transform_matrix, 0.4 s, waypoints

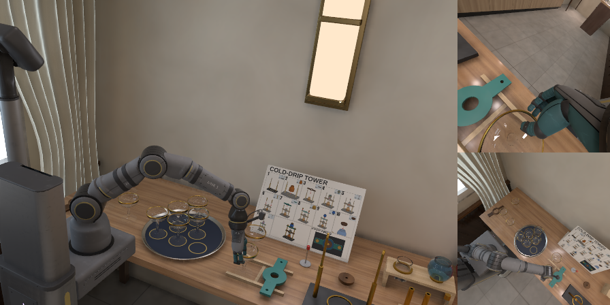R 293 -475 101, 40 -12 -91, -91 -13 -39, 21, tips 12 23 105, 18 56 105, 4 56 105. Base. Camera -781 -857 977, 84 37 -39, 43 -90 8
matrix: 0.070 -0.913 0.403 0.293 -0.985 -0.128 -0.119 -0.475 0.160 -0.388 -0.908 0.101; gripper: 0.021; thumb: 0.012 0.023 0.105; index: 0.018 0.056 0.105; middle: 0.004 0.056 0.105
base: 0.000 0.000 0.000

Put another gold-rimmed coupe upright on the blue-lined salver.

matrix: 0.070 -0.912 0.403 0.295 -0.984 -0.129 -0.120 -0.475 0.161 -0.388 -0.907 0.095; gripper: 0.017; thumb: 0.012 0.026 0.105; index: 0.018 0.055 0.105; middle: 0.004 0.053 0.105
